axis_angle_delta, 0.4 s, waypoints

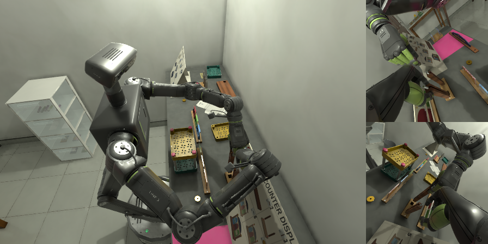R 492 -237 249, 1 -1 -100, -3 100 -1, 19, tips 15 23 124, 15 70 125, 6 44 74, -10 40 66, -22 39 60. L 494 -127 221, 0 0 -100, -6 100 0, 7, tips 15 -31 124, 16 -61 125, 6 -45 62, -10 -42 57, -22 -42 51. Base. Camera 278 -624 925, 0 72 -69, 99 -8 -8

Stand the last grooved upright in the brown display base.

right position: 0.0 4.1 -2.1; rotation: 0.88 -0.34 -0.34 0.2; thumb: 0.0 0.0 0.0; index: -0.1 0.0 0.0; middle: 0.0 0.0 0.0; ring: 0.0 0.0 0.0; little: 0.0 0.0 0.0
left position: -1.1 8.1 2.4; rotation: 0.00 0.00 1.00 15.0; gripper: 0.0; thumb: 0.1 -1.3 -0.4; index: 0.2 1.2 -0.4; middle: 0.0 0.0 0.0; ring: -0.1 -0.1 -0.1; little: 0.0 0.0 0.0
base: 0.0 0.0 0.0
